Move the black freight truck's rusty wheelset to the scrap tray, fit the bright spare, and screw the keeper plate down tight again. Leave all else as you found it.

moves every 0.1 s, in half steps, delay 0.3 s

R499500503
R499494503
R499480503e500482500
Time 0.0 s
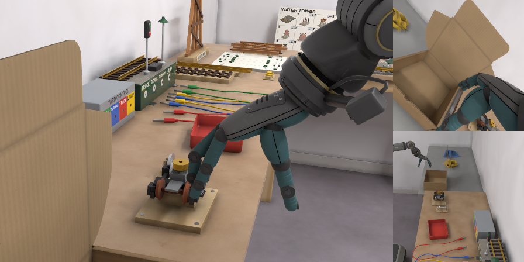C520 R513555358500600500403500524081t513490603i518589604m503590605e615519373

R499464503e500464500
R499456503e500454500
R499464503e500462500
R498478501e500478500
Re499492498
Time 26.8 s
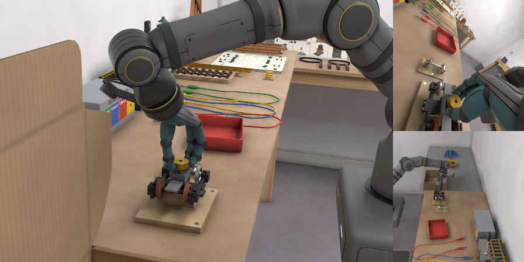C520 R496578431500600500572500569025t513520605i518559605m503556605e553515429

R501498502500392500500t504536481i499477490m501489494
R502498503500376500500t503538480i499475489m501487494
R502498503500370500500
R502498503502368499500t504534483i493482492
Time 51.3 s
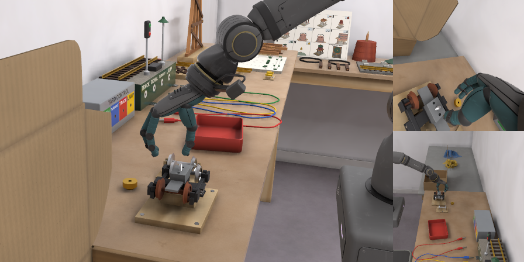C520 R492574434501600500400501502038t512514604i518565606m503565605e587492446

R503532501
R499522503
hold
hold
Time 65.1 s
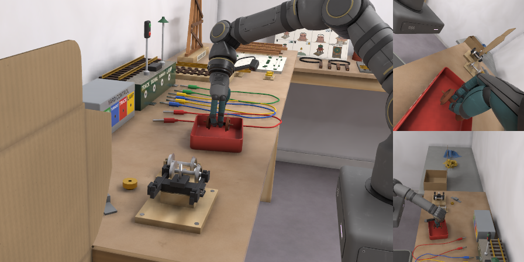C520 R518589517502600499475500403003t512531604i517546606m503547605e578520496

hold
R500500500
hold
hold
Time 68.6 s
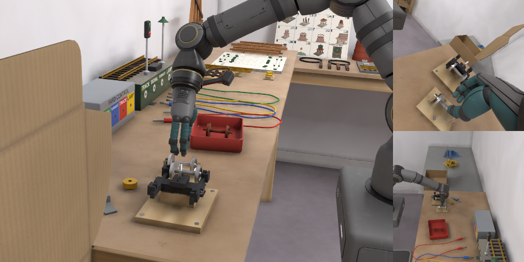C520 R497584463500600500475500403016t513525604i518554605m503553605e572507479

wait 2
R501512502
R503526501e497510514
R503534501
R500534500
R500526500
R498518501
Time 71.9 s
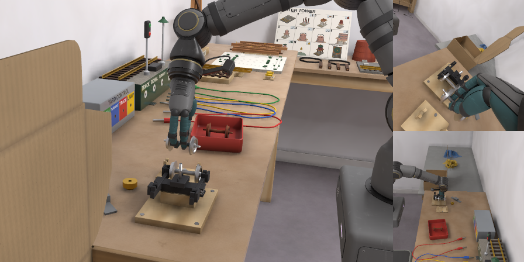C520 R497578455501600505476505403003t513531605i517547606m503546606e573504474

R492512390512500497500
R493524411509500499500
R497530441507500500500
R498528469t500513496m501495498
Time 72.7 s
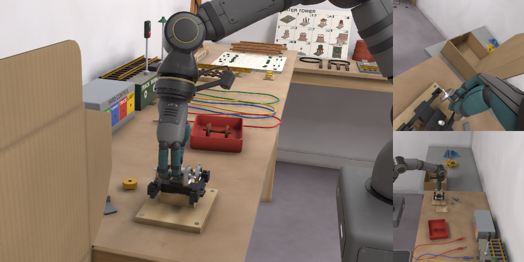C520 R494578422505598520476521405003t513531605i517547606m503546606e566502460

R501502502500498500500
R501506502500496500500
R501510502500492500500
R499514503500490500500
R499518503500492500500
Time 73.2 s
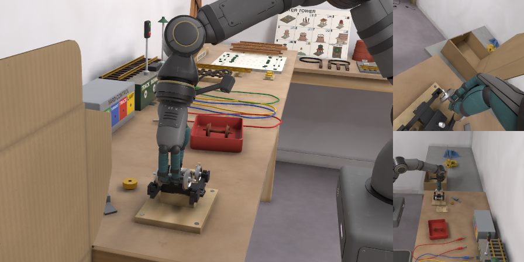C520 R494580422505598520477521405003t513531605i517547606m503546606e566502460

R501522502
R500522500
R500518500
R498512501
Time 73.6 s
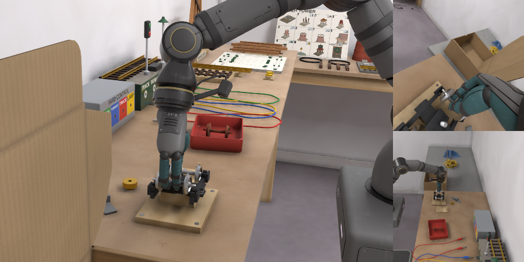C520 R494583422504598520481521404003t513531605i517547606m503546606e564504460

hold
hold
hold
Rt499510496i500493497m500496498
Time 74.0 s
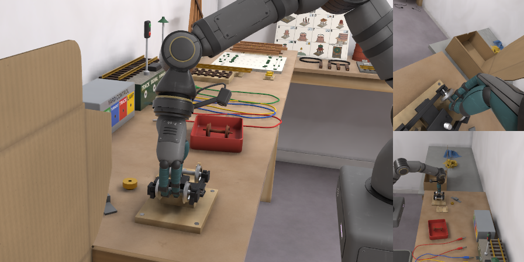C520 R494586422504598520481521404003t513531605i517547606m503546606e563505461

R501498502500498500500t500503499i500498499m500498499
Rt500499500i500501500m500501500
Rt500499500i500502500m500502500
Rt500498500i500502500m500502500
R501496502t500498500i500502500m500503500
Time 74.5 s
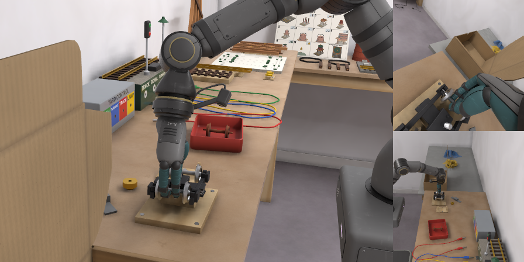C520 R494586422504598520482521404004t512530605i518547605m503546606e563505461

R501480502t500495500i500505500m500506500
R497462502499502498500
R484450508497512499500
R463452516494528501500t500499500
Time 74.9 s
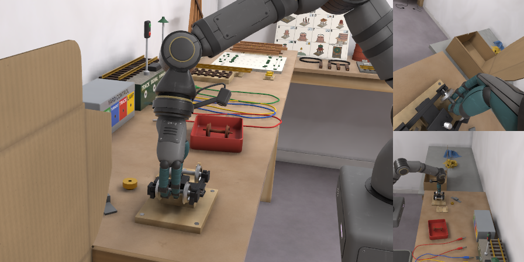C520 R494585422503598520482521404009t512528605i518550606m503550606e563505461

R434474530489550504500m501500500
R410498540485568507500m501500499
R395520547483580510500
R392534546482586513500
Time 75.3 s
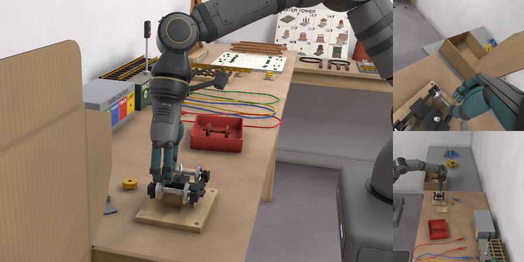C520 R490578423505598518473519406017t512524605i518554606m503554606e564504460

R400544544485580514500
R412548539489570513500
R433542529493550511500
R458532519496532509500
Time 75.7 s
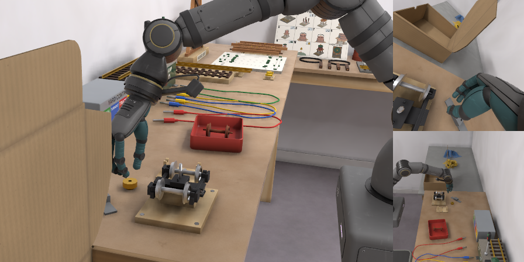C520 R473581430505600505432508427017t512524605i518554606m504554605e560507461

R480520510
hold
R498502501
hold
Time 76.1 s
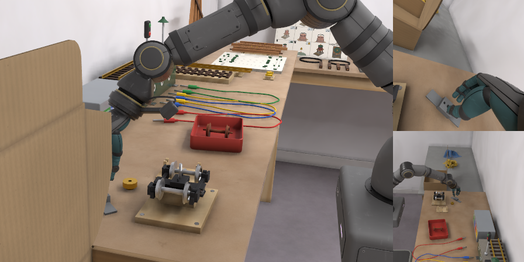C520 R462588435501600500414501448017t512524605i518554606m504554605e555512460

R500500500500500500500
Rt500498499i500502499m500502500
R500502500t500493499i500507499m500507500
R500504500500498500500t500490500i500510500m500510500
R500506500500496500500
R501508502500494500500
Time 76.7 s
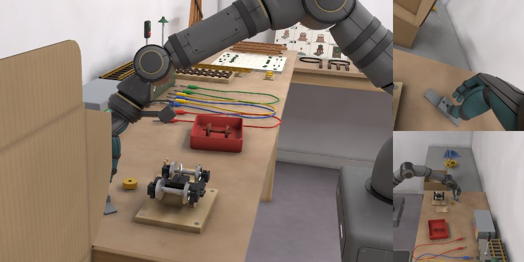C520 R461589435500600500413500451017t512524605i518554605m504554605e555512460

R501512502500494500500i500502500
R501516502500494500500
R501518502
R501520502
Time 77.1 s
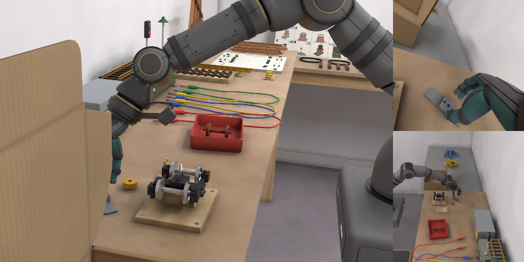C520 R461590435500600500414500449036t512515605i518564605m504564605e554513460

R500520500
R500518500
R500514500
R501510502
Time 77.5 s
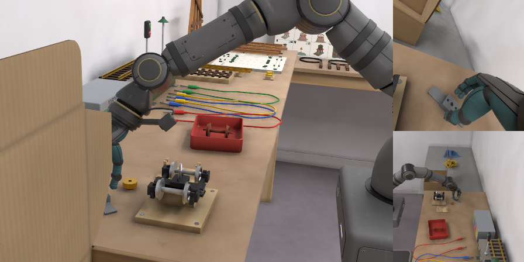C520 R461593435500600500415500447037t512514605i518564605m504564605e553515461

R501506502
hold
hold
hold
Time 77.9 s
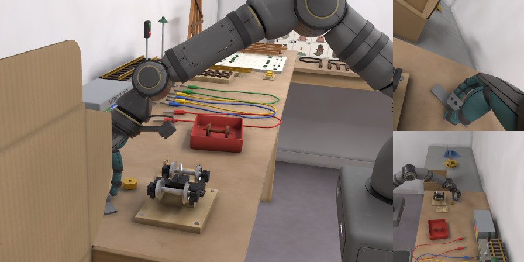C520 R461596435500600500415500447037t512514605i518564605m504564605e552516462

Rt500507500i500495500m500495500
hold
Ri500495500
Rt500506500i500495500m500495500
Rt500505500i500495500m500495500
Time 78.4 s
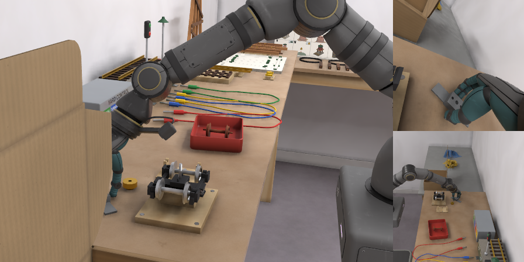C520 R461596435500600500415500447033t512517605i518562605m504562605e552516462

R498498501500498500500t500505500i500495500
Rt501506498i500497499m500499499
Rt502515495i500492497m500497498
Rt503524491i499487495m500494497
R501498502t502524491i499485495m500492497
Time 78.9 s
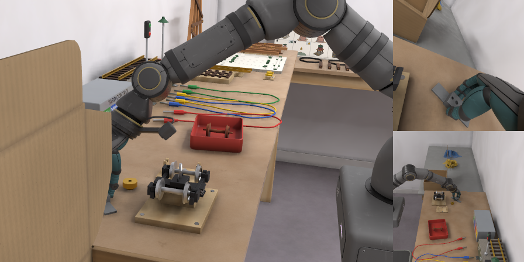C520 R461596435500600500415500447023t512521605i518557606m504557606e552516462

R501490502i499484495
R503476501500502500500
R512452500500514500500
R527430498500528500500
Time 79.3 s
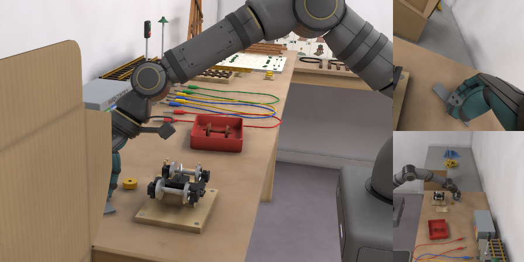C520 R461596435500600500416500446020t513524604i517557605m504558605e552516462

R554416493500550500500
R581414491500566500500
R605424488500578500500
R618436490500580500500
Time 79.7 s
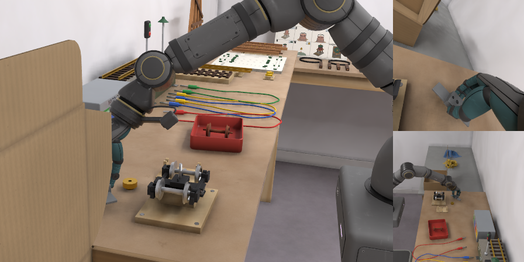C520 R463590435500600500412500452020t512524604i517557605m504558605e556511459

R618452490498574501500
R607468491498562501500
R581486495500544500500
R553500498502528499500
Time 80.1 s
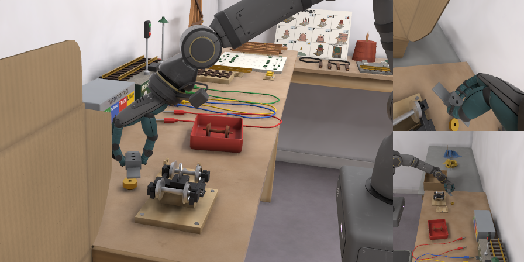C520 R479577432500600501400500492020t512524604i517557605m504558605e575496445

R526504501502514499500
hold
R503500501
hold
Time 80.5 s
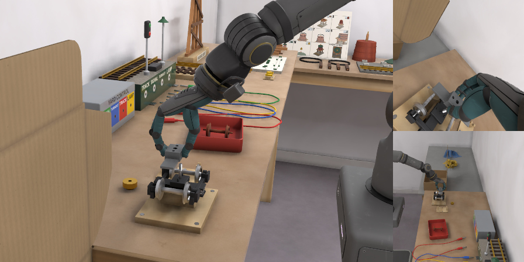C520 R495573431499600500403499522020t512524604i517557605m504558605e590491443

hold
R502506499499500498500
R502512499
R502522499
R500530500
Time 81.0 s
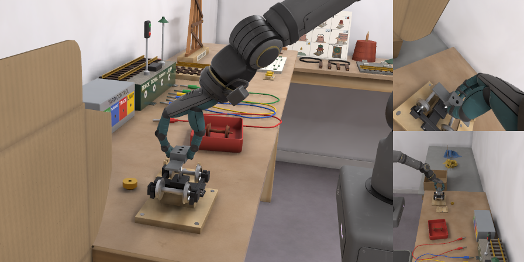C520 R496573431500600500403500525020t512524604i517557605m504558605e591491443

R500536500
R501536502
R501530502
R499522503
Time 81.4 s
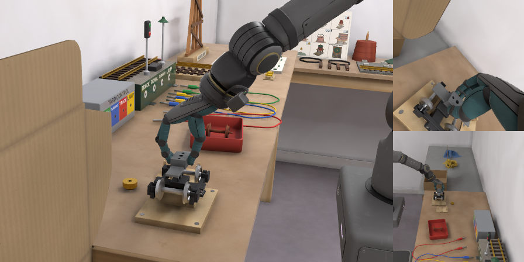C520 R496577430500600500403500525020t512524604i517557605m504558605e589491442

hold
hold
hold
Rt501512497i500492498m500496499
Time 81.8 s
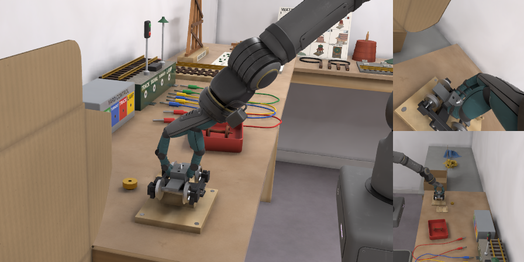C520 R496582430500600500403500525020t512524604i517557605m504558605e586492441

Rt499500500i500499500m500499500
R500502500500498500500t500499500i500501500m500501500
Rt500499500i500502500m500502500
Rt500499500i500502500m500503500
R499498503t500498500i500502500m500503500
R499480503t501491500i500507500m500506500
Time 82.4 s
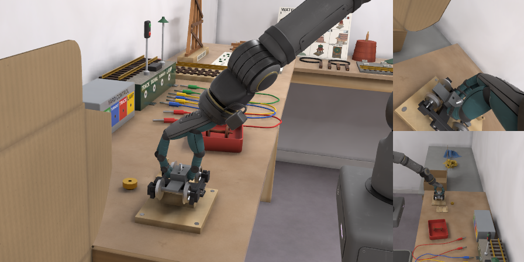C520 R496583430500600500403500524024t512522605i517558605m504559605e586492441

R498462504499496498500t501492500i500506500m500504500
R488454512499478498500i500503500
R477458521501458497500t500498500
R467474527500442500500
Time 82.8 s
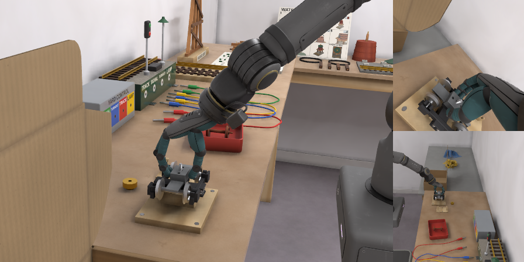C520 R496581430500600500403500524033t512518605i517563605m504563605e587492441

R460490531501436502500
R458504535501432502500e455512534
R456512536499426503500
R454518537498418501500
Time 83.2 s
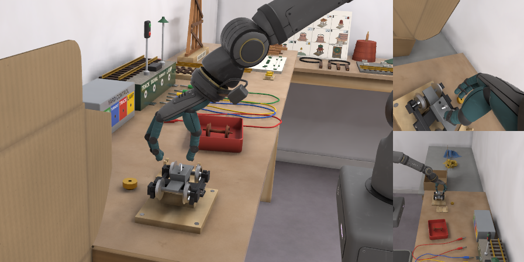C520 R494575433502600500400502504038t513514605i517565605m504565605e588492444

R454522537497412502500
R453526535497410502500
R456530536497408502500
R456534536499412503500
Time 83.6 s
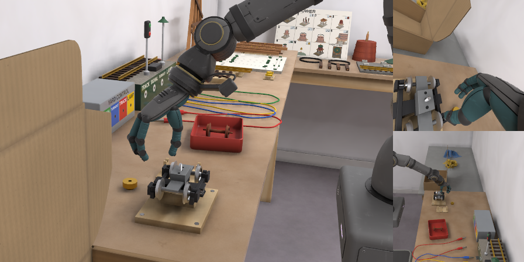C520 R485577439502600501410502456038t513514605i517565605m504565605e579495451

R460538534499418503500
R465540531500430500500
R476536522500448500500
R486528515500468500500
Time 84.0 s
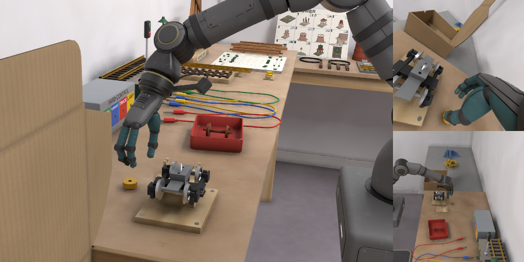C520 R478582444501600500441500420038t513514605i517565605m504565605e563505462

R495514508501484502500
hold
R500500500
hold
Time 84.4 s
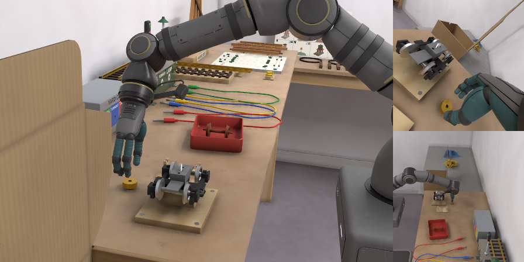C520 R473589449500600500473500404038t513514605i517565605m504565605e552518467

hold
R498512501
R498526501
R500534500
R500534500
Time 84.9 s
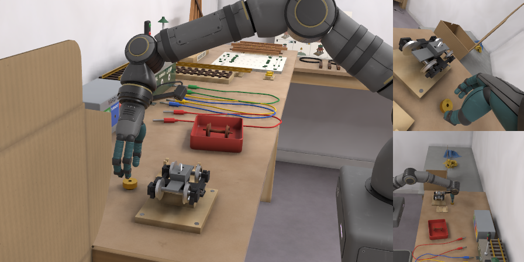C520 R473589449500600500474500403038t513514605i517565605m504565605e551519467

R500526500
R501518502
R501508502
hold
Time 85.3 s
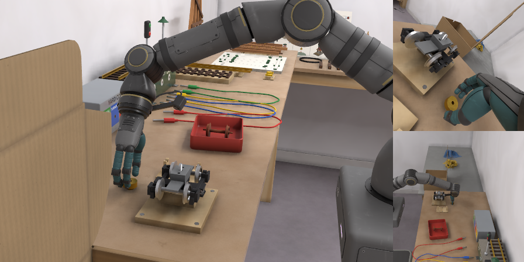C520 R473595449500600500474500403038t513514605i517565605m504565605e550521468

hold
R500500500
hold
Rt500503500i500497500m500498500
Rt500506500i500495500m500495500
hold
Rt500505500i500495500m500495500
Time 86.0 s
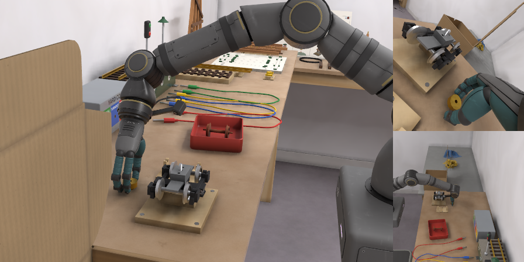C520 R473597449500600500474500403038t513514605i517565605m504565605e550522468

Rt500504500i500495500m500495500
Rt500504500i500495500m500495500
R500498500500498500500t500505500i500495500m500495500
Rt500499500i501500500m500495500
